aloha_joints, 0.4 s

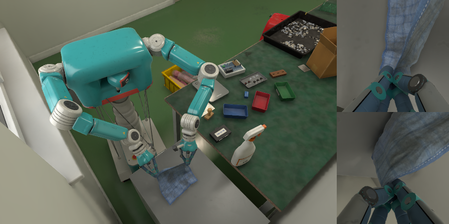R joints 105 17 -120 85 39 -41 122, 592 12 776, 69 22 -68, 69 8 72, 0, tips 0 -2 123, 6 0 128, 0 4 127, -7 0 128. L joints 66 49 -68 89 -115 53 -62, 601 177 770, 44 -29 -85, -49 -87 4, 0, tips 0 4 124, 8 0 128, 0 -6 128, -5 0 127. Torso joints 344. Camera 1002 -49 1756, -58 22 -79, 41 91 -5
[1.156, 0.857, -1.181, 1.549, -2.012, 0.918, -1.074, 0.00, 0.000, 0.004, 0.124, 0.008, 0.000, 0.128, 0.000, -0.006, 0.128, -0.005, 0.000, 0.127, 1.835, 0.302, -2.103, 1.476, 0.685, -0.708, 2.121, 0.00, 0.000, -0.002, 0.123, 0.006, 0.000, 0.128, 0.000, 0.004, 0.127, -0.007, 0.000, 0.128, 0.344]

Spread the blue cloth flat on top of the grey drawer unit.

[1.095, 0.881, -1.190, 1.671, -2.125, 0.919, -0.930, 0.00, 0.000, -0.027, 0.099, -0.044, 0.000, 0.083, 0.000, 0.043, 0.083, 0.043, 0.000, 0.083, 1.810, 0.289, -2.102, 1.518, 0.691, -0.764, 2.134, 0.00, 0.000, 0.027, 0.099, -0.041, 0.000, 0.083, 0.000, -0.043, 0.083, 0.040, 0.000, 0.082, 0.344]
